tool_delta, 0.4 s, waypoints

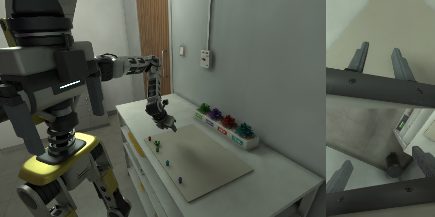R -152 133 247, 0 100 0, 38 0 92, 110. L 19 495 828, 36 81 46, 79 0 -62, 43. Base. Camera 583, -2 41 91, 100 5 0

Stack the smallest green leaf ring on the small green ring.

R500500500 L423467473507500490500 B500500500
